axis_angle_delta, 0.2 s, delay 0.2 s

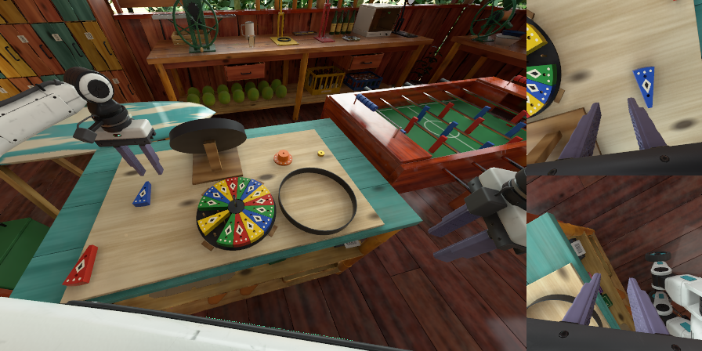R 329 -349 183, 0 0 -100, -96 27 0, 45. L 483 412 148, 0 -1 -100, -21 98 -1, 45. Base. Head 7 49. Camera 148 9 558, 65 8 -75, 12 -99 0

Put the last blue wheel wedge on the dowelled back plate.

right position: 0.0 0.0 0.0
left position: -1.2 7.3 -3.1; rotation: 0.03 0.00 1.00 3.6
base: 0.0 0.0 0.0
